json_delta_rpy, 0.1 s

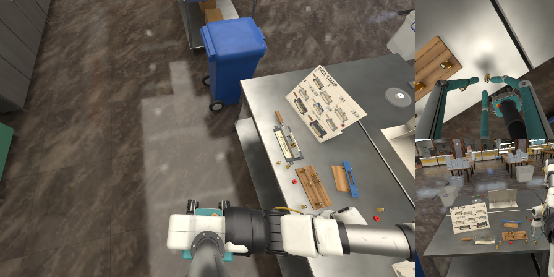R 75 -561 922, 0 0 -100, -65 76 0, 32, tips 0 -22 199, 20 11 199, -19 11 200. Base. Camera 33 -10 1997, 42 2 -91, 4 -100 -1

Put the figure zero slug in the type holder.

{"arm": {"position": {"x": 0.0, "y": 0.0, "z": -0.5}}}
